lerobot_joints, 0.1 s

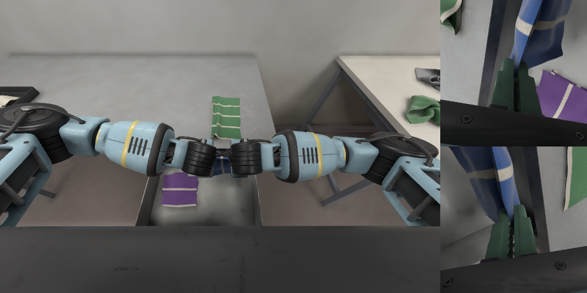R joints 93 26 -92 118 35 -88 3, 469 -53 823, 51 4 -86, 86 0 51, 4. L joints 105 21 -105 116 41 -82 13, 470 41 825, 52 -3 -85, -85 0 -52, 3. Torso joints 412. Base. Head 0 55. Camera 183 0 1307, 57 0 -82, 0 -100 0
{"right_j1.pos": 93.1, "right_j2.pos": 25.6, "right_j3.pos": -92.3, "right_j4.pos": 117.6, "right_j5.pos": 35.2, "right_j6.pos": -88.4, "right_j7.pos": 2.6, "right_grip.pos": 4, "left_j1.pos": 105.3, "left_j2.pos": 21.5, "left_j3.pos": -104.9, "left_j4.pos": 116.3, "left_j5.pos": 40.7, "left_j6.pos": -82.1, "left_j7.pos": 13.3, "left_grip.pos": 3, "t1.pos": 411.8, "forward.pos": 0.0, "left.pos": 0.0, "turn_left.pos": 0.0, "pan.pos": -0.1, "tilt.pos": 55.0}

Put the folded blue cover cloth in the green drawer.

{"right_j1.pos": 90.5, "right_j2.pos": 25.4, "right_j3.pos": -96.0, "right_j4.pos": 116.8, "right_j5.pos": 25.1, "right_j6.pos": -86.8, "right_j7.pos": 5.2, "right_grip.pos": 0, "left_j1.pos": 102.4, "left_j2.pos": 20.6, "left_j3.pos": -108.4, "left_j4.pos": 115.5, "left_j5.pos": 30.6, "left_j6.pos": -82.5, "left_j7.pos": 16.9, "left_grip.pos": 0, "t1.pos": 411.9, "forward.pos": 0.0, "left.pos": 0.0, "turn_left.pos": 0.0, "pan.pos": 0.0, "tilt.pos": 55.0}
